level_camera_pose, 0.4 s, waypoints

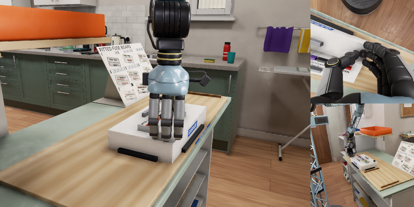R 35 259 618, 0 100 1, -11 1 -99, 18, tips 0 -20 175, 30 12 176, 0 22 178, -30 11 175. Camera 352, 1 29 96, 100 -2 0
R509565404500600501489501401018t500500500i500500500m500500500r500500500

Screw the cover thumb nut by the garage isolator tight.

R510565404500600501419500441003t500505498i500502501m500492498r500502501
